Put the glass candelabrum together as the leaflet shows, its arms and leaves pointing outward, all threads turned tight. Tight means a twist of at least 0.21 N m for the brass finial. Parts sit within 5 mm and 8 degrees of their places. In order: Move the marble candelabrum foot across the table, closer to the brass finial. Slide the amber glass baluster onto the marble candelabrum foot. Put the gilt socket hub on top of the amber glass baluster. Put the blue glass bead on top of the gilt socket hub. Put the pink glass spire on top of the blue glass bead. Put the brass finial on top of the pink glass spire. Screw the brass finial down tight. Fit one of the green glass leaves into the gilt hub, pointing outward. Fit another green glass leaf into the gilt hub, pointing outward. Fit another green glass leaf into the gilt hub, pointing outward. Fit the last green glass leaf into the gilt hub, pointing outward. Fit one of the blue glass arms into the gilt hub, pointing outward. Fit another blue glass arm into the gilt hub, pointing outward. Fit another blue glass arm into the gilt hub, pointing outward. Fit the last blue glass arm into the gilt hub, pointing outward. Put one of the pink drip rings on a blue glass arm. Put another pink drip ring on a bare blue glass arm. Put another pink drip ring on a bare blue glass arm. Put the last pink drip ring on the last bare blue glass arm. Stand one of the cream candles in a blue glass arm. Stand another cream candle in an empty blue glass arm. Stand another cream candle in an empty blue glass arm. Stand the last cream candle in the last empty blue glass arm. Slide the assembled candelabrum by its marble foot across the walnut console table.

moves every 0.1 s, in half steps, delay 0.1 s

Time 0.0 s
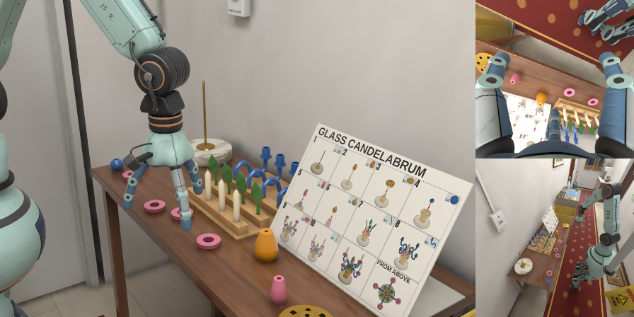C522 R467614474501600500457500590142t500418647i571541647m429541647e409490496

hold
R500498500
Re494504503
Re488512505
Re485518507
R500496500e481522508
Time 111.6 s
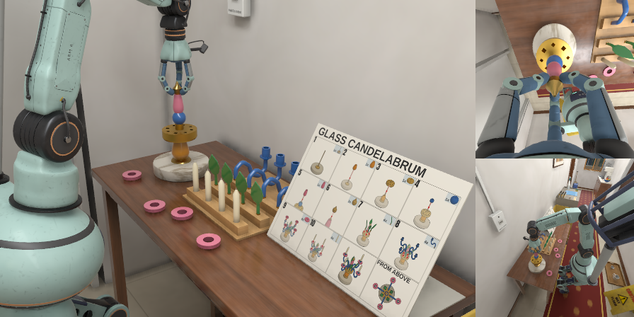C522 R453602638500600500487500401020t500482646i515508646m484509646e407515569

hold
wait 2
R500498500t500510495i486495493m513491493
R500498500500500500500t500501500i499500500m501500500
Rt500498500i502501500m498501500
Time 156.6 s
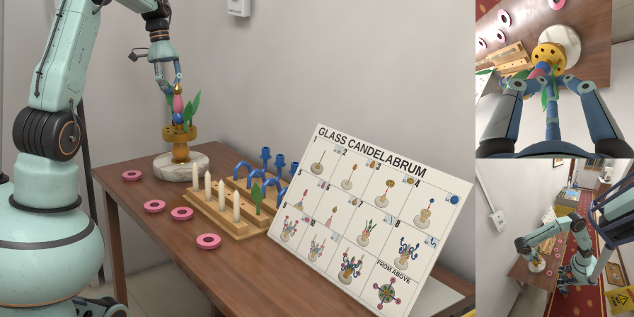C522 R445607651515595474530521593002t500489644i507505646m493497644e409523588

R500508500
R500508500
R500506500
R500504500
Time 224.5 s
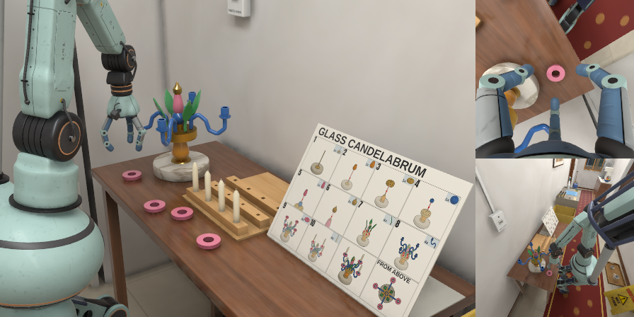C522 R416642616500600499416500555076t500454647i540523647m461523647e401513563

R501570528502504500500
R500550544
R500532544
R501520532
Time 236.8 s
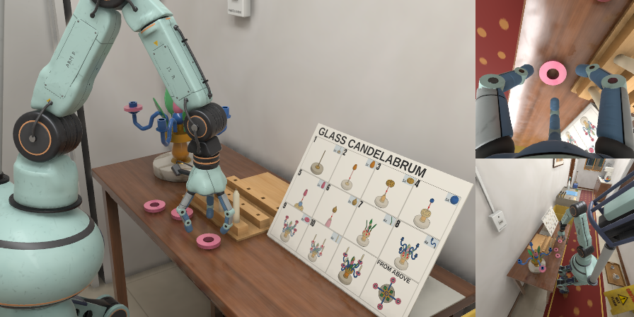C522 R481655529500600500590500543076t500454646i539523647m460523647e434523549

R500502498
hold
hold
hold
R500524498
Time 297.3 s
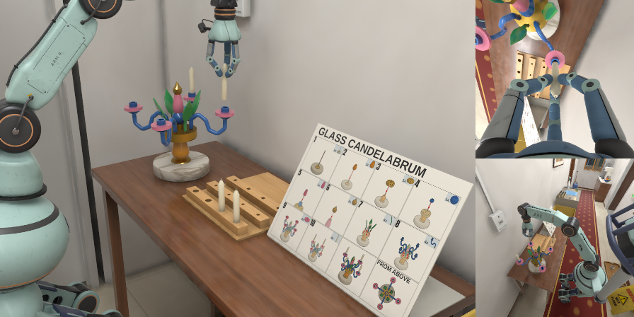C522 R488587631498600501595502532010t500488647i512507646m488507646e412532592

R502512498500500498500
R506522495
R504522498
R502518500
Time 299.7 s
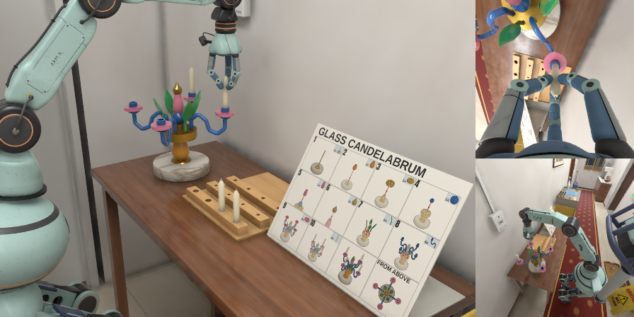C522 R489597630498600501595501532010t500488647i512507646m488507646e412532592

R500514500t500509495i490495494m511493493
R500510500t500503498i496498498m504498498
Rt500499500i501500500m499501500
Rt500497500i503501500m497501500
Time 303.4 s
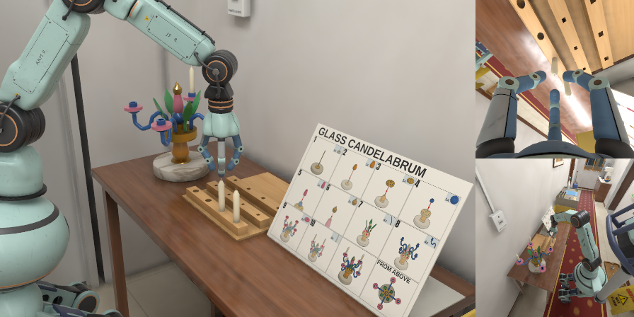C522 R488631556500600500589500453032t500476647i521511646m479512647e413527569

R500520498500500498500
R500542496
R500556496
R500556498500500498500t500505500i496498500m504498500
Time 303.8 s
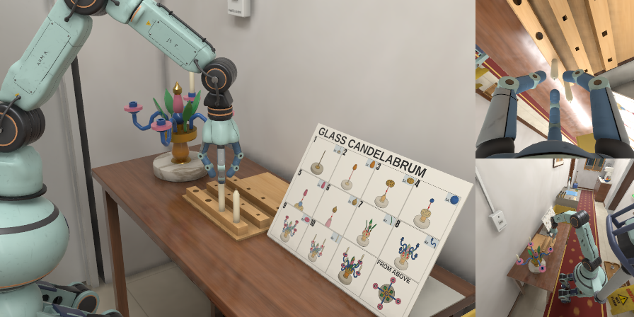C522 R488637556501600500589500453032t500476647i521511646m479512647e414528569

R500546500
R500532500t500505500m504497500
R500518500t500505500i496498500m504497500
Rt500505500i496498500m504497500
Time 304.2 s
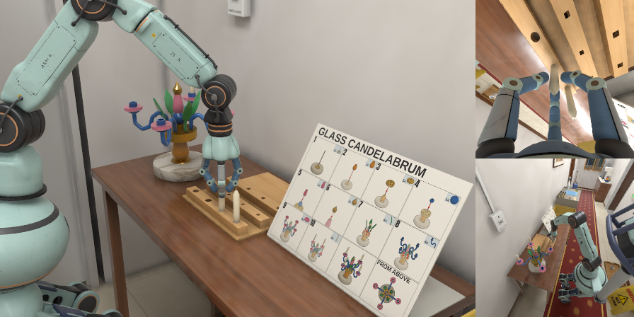C522 R488646555501600500588499453022t500482647i517509646m483509647e419531568

Rt500505500m505498500
Rt500505500i496498500m505498500
Rt500505500i496498500m505498500
Rt500501499i499499499m501499499
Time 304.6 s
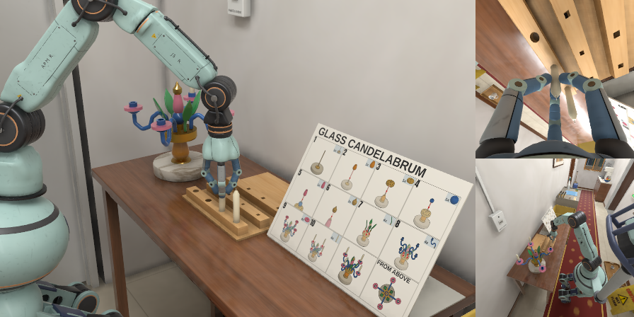C522 R488646555501600500588499453013t500487647i514508647m488508647e419531568

R500502500t500507496i492495495m509494494
Rt500513493i484490490m517490489
Rt500517490i479488486m521488485
Rm520488487
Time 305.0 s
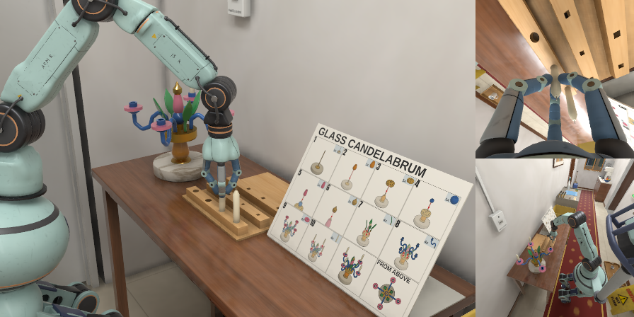C522 R488646555501600500588499453010t500488646i513507646m489507646e419531568

Rt500516491
hold
hold
R500480500
R500458500
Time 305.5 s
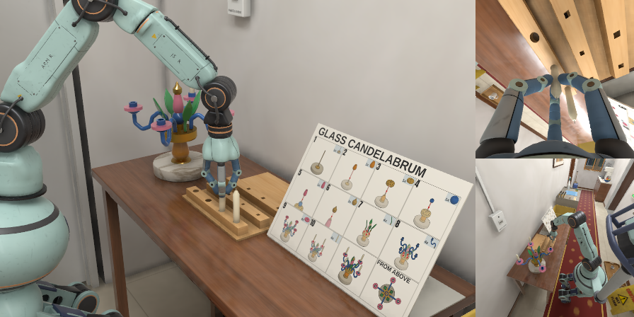C522 R488646555501600500588499453010t500488646i512507646m489507646e419531568

R498444500
R492438505
R474432521
R451432539
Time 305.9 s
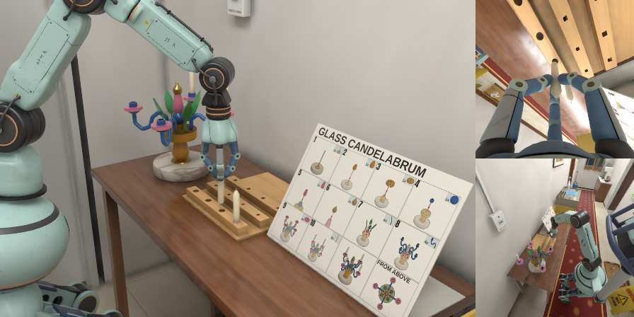C522 R485631557502600500588499453010t500488646i512507646m489507646e410525570

R436432550
R433434552
R433436552
R431436555
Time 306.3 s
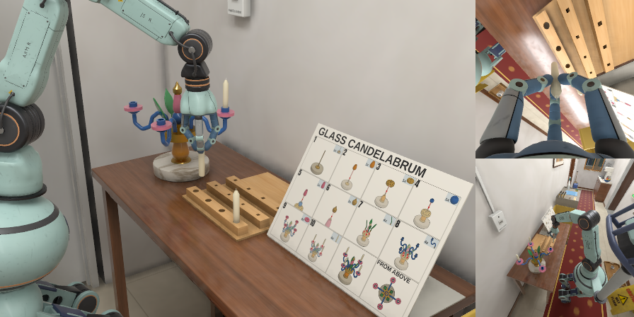C522 R471617568502600500589498454010t500488646i512507646m489507646e391516574

R431436555
R433438552
R433436554
R431438557500496502500
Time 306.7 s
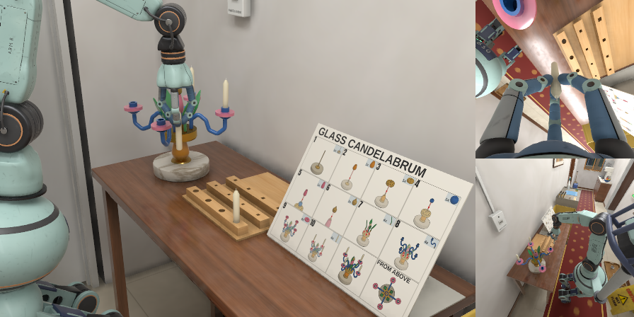C522 R458605578502600500588498453010t500488646i512507646m489507646e377513575

R432442563500488502500
R434448570500478502500
R439458578500464502500
R442468584500452502500
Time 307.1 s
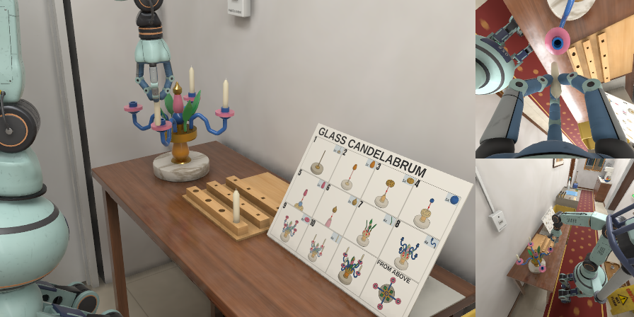C522 R441592595502600499595498469010t500488646i512507646m489507646e359511570

R446478591500440502500
R451488597500430502500
R457494596500426502500
R461498596500422502500
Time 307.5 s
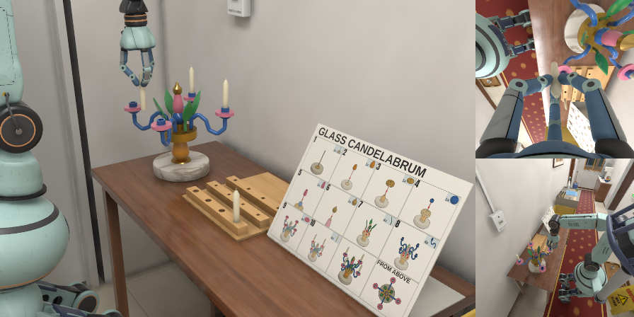C522 R430588614503600499599498517010t500488646i512507646m489507646e359510565

R461502596500420502500
R461502596498420502500
R461502596498422502500
R464502590500426502500
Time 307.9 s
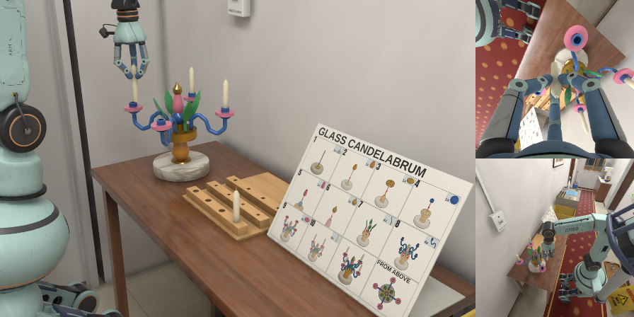C522 R422588632503600498577499563010t500488646i512507646m489507646e365510566

R471502573500440502500
R479502552500458502500
R489502529502476502500
R495500513502488502500
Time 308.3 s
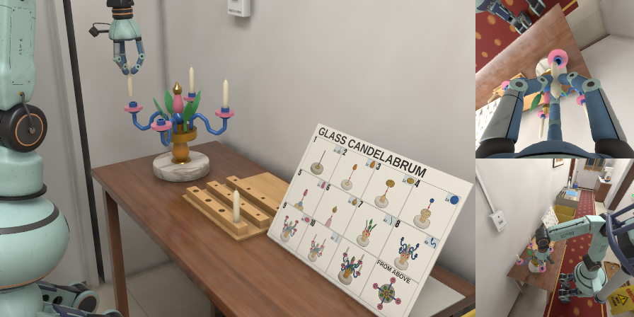C522 R416589646503600498547500588010t500488646i512507646m489507646e371512572

hold
R500500502t500515492m520489487
hold
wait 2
R502508500502500500500
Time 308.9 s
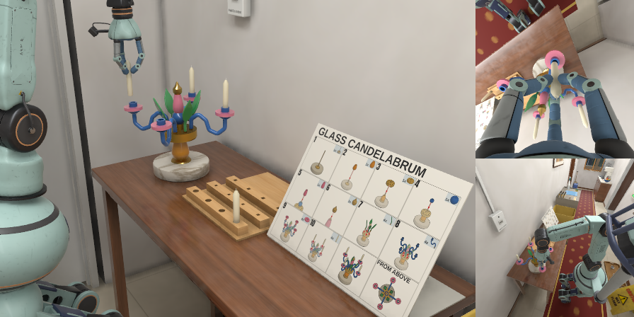C522 R416588647502600499545500589010t500488646i512507646m489507646e372512573

R504516500
R504518500504500500500
R504516500
R502512500
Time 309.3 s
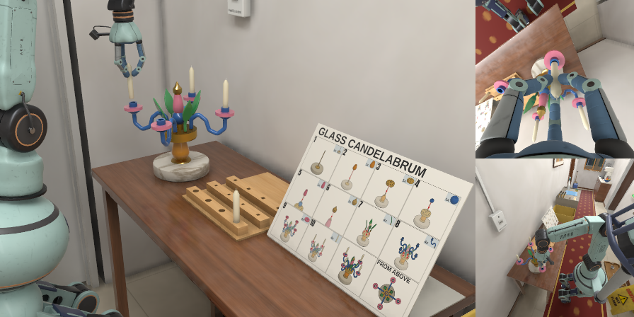C522 R417592647503600501545498589010t500488646i512507646m489507646e372512573

R500510500
R500508500
R500508500
R500508500
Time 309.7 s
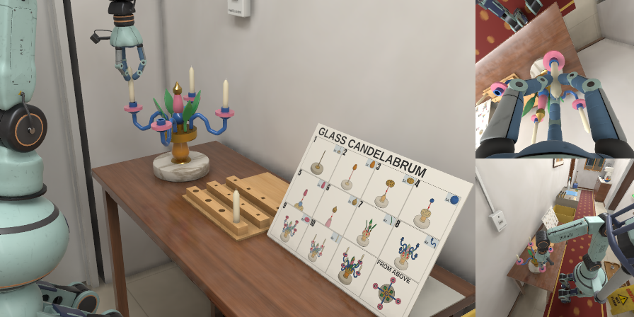C522 R417594647503600501545498589010t500488646i513507646m489507646e372512573

R500508500
hold
hold
hold
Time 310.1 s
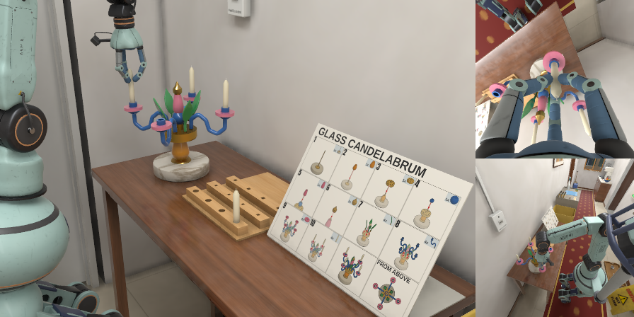C522 R417595647503600501545498589010t500488646i513507646m489507646e372512574

R500506500
R500514500
R500516500
R500516500
R500516500
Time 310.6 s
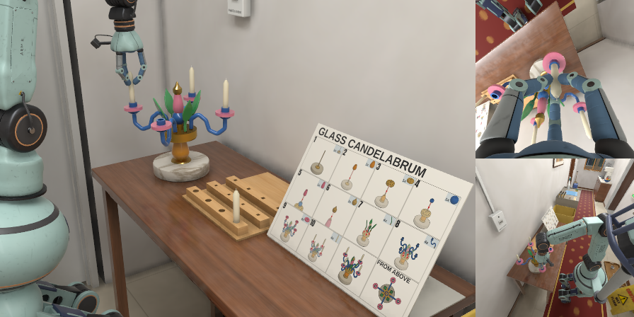C522 R417598647503600501545498589010t500488646i513507646m489507646e373512574

R500514500t500511494i484491490m515492491
R500508500t500504498i494497497m505497497
Rt500499500i501500500m499500500
Rt500497500i503502500m497502500
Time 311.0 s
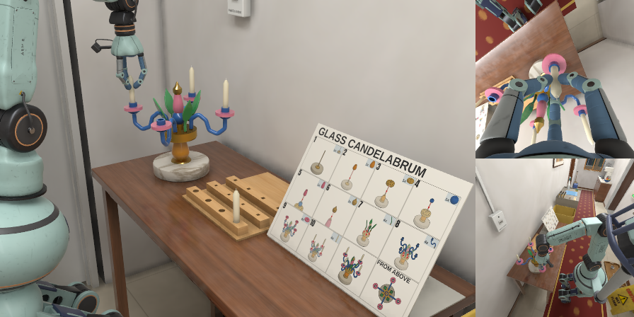C522 R417600647503600501545498589011t500487646i513508646m489507646e373512575

R500500500t500495500i504502500m496502500
Rt500490500i508505500m492505500
Ri506503500m493504500
Rt500495500i503502500
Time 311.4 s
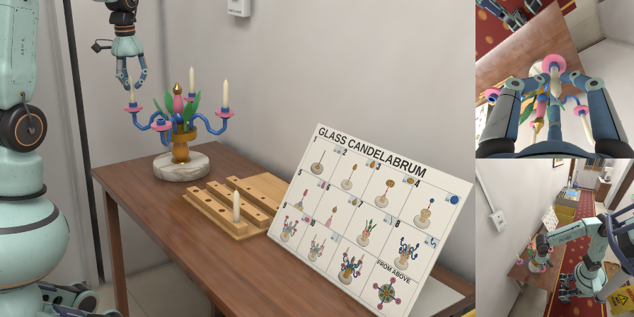C522 R417600647503600501545498589025t500480646i519511646m483510646e373512575

hold
Ri500500501m499500501
hold
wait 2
R500476500
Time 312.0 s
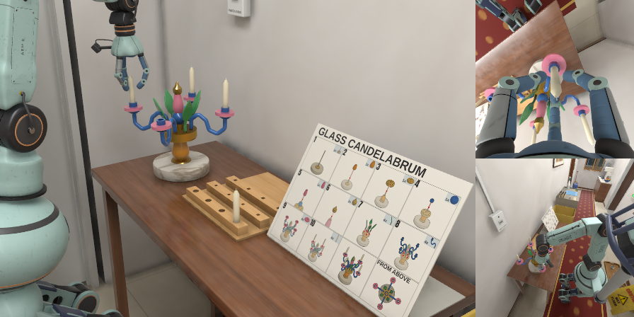C522 R417600647503600501545498589031t500477646i521512647m479512647e373512575

R502448500
R502432498
R505432493500502500500
R521454470500510500500
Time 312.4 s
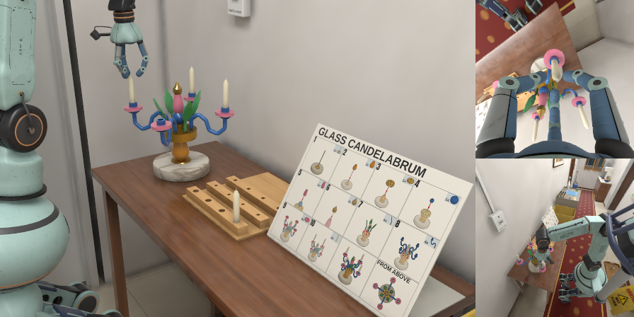C522 R418589646503600502545497589031t500477646i521512647m479512647e372512573

R541482444500516500500t500499501
R552512429500520502500
R557530422500522502500
R557536422498524500500
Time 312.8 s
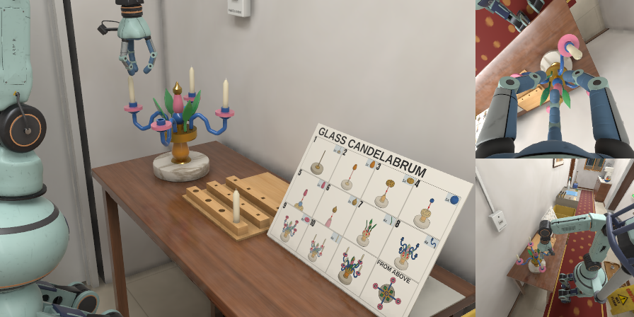C522 R428588632502600502557497582032t500476647i521512647m479512647e368511569

R559538420498524500500
R559538420498522500500
R559538420498522498500
R557540420498524498500
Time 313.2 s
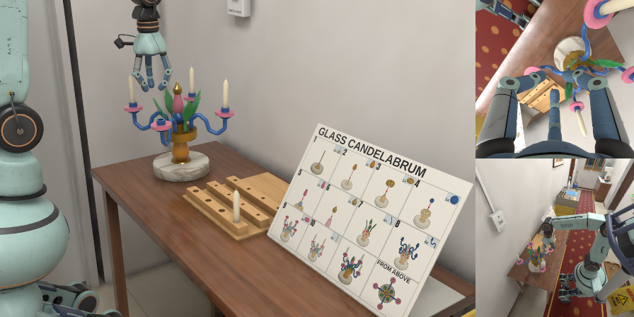C522 R440595617501600502569498572032t500476647i521512647m479512647e367511571

R557540420500524500500
R559538420500522500500
R559538420498522498500
R559540420498524498500
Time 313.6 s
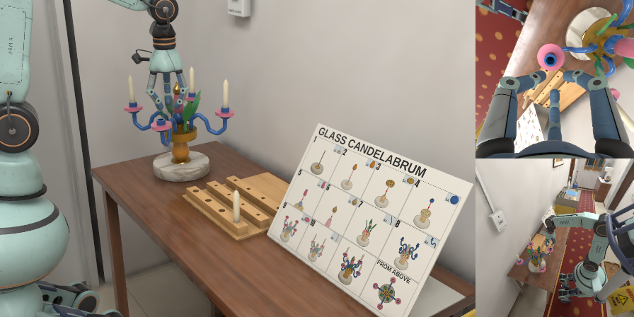C522 R454604598501600502582498558032t500476647i521512647m479512647e374512575

R559540420498524500500
R559538420498522500500
R559538422498522500500
R559538422498522498500
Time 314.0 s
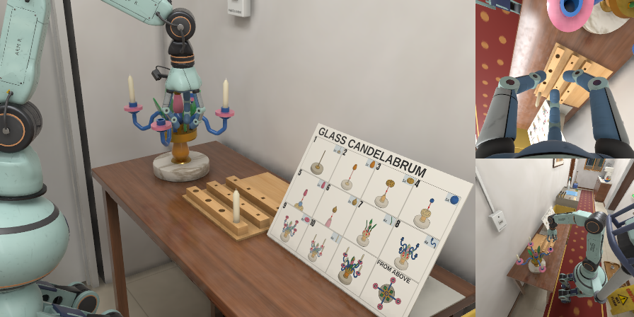C522 R465611583501600501590499545032t500476647i521512647m479512647e383514576

R559540420498524498500
R559540420498524500500
R559540420498524500500
R559540422498522498500
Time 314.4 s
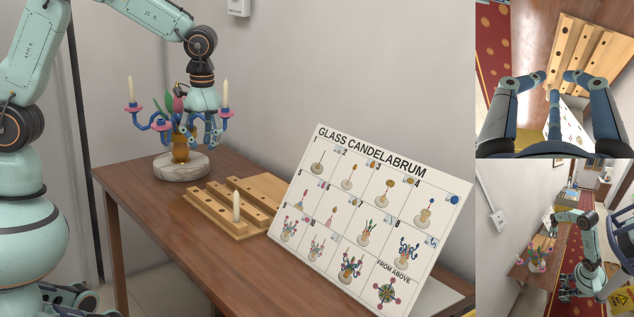C522 R478619566500600501596500528032t500476647i521512647m479512647e398519573

R559540420498522498500
R559538422498522500500
R555536427498522500500
R545530442498518498500
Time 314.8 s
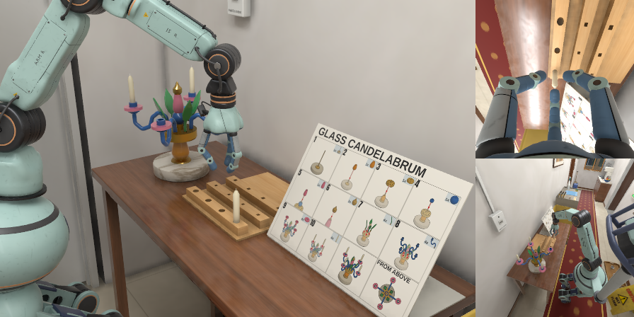C522 R493628547500600500600500510032t500476647i521512647m479512647e416529565

R530522459498512498500
R518512478
R509506489500502500500
hold
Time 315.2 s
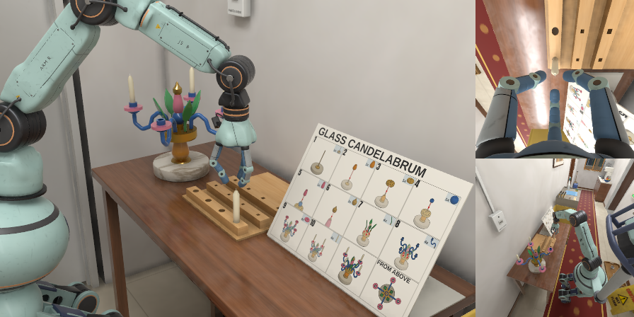C522 R497631541500600500600500504032t500476647i521512647m479512647e421533562

R500500500
hold
hold
hold
R500520502500500498500
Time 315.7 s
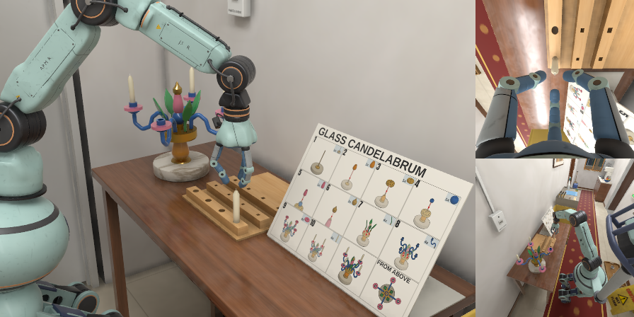C522 R497631541500600500600500504032t500476647i521512647m479512647e421533562

R498540504500500496500
R498552504
R500554502t500506500i495497500m505497500
R500544500
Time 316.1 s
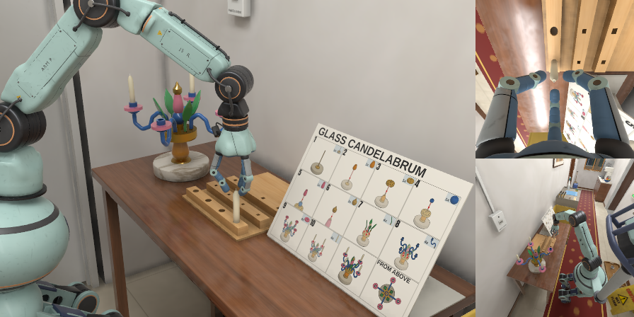C522 R497638541501600500600499504032t500476647i521512647m479512647e423534562

R500530500t500506500i495497500m505497500
R500514500t500506499i495497499m505497499
Rt500506500i495497500m505497500
Rt500506500i495497500m505497500
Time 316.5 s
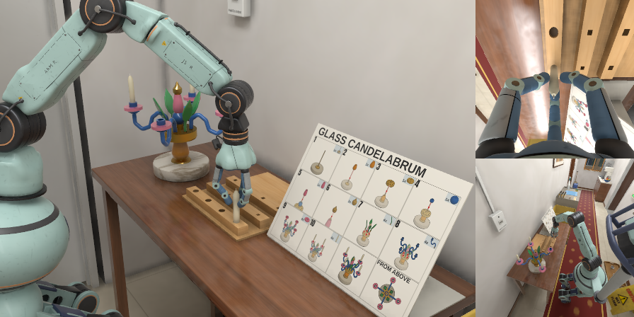C522 R497646541502600500600498504019t500483647i515509647m485509647e425537561

R500502500t500505500i495497500m505497500
Rt500504498i495497497m505497497
Rt500510494i487493491m513492491
Rt500516490i480488485m520488485
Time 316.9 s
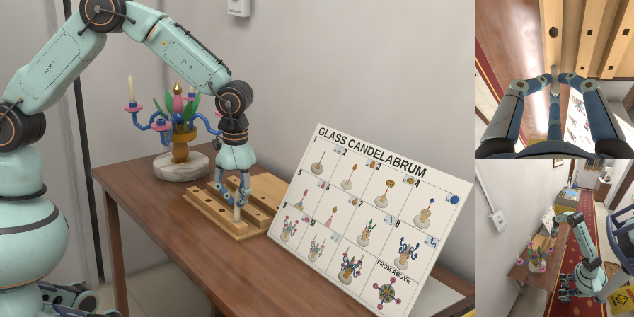C522 R497646541502600500600498504012t500487647i512507647m487507647e425537561

R500502500500498500500t500517490i479488485m521488485
Ri480488486
hold
hold
R500480500
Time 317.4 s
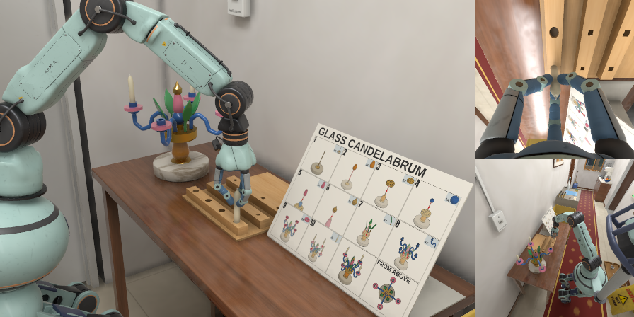C522 R497646541502600500600498505010t500488646i512506646m488507646e425537561

R500460500
R500444500
R496438504
R480436524500498500500
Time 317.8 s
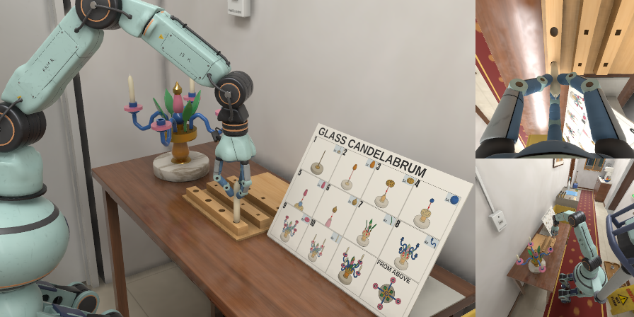C522 R497637541502600500600498505010t500488646i512506646m488507646e421533562

R462434544500494500500
R451432559500492500500
R446436565502492502500
R446440565502492502500
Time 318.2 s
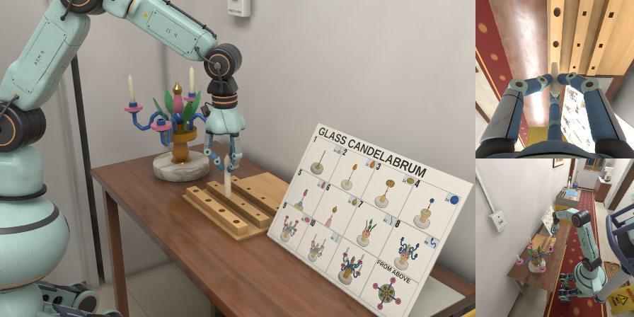C522 R488622551503600500600497509010t500488646i512506646m488507646e407523568

R446440563502492502500
R446438563500492502500
R444438565500492502500
R444438567502492502500
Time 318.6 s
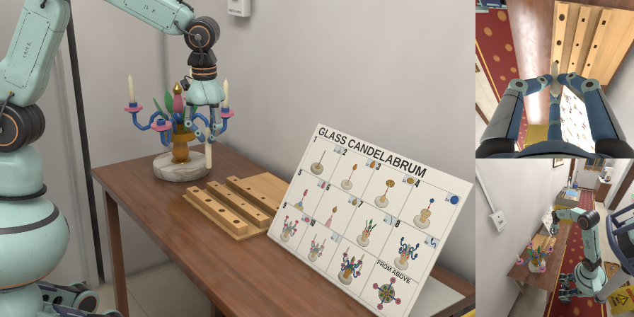C522 R478611563502600500599498514010t500488646i512506646m488507646e395518572

R448438565502492502500
R446438565502492502500
R446440567502492502500
R442448572502490502500
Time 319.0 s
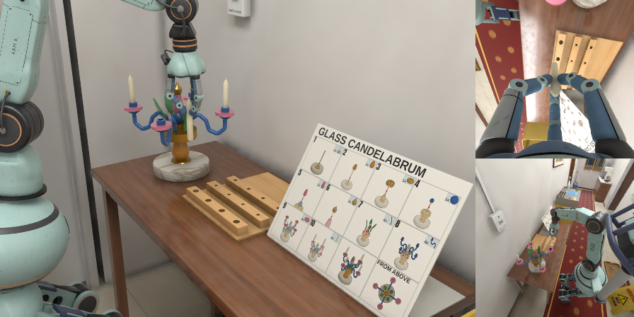C522 R466597578502600501598497520010t500488646i512506646m488507646e380513575

R439460574502490502500
R437478574502492502500
R440492572502492502500
R455498556
